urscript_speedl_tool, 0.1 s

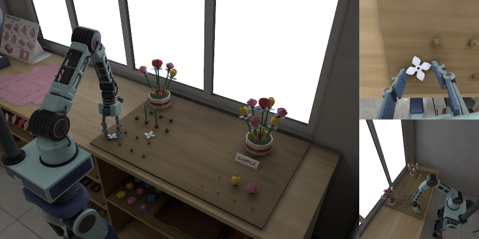R -389 1115 1386, -5 99 -16, 96 0 -30, 62. Base. Camera 1152, -2 60 80, 100 3 0

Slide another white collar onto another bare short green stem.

speedl(in_tool([-0.004, 0.013, -0.082, 0.01, 0.00, 0.08]), a=5)
rq_move(146)
set_base([0.000, 0.000, 0.00])
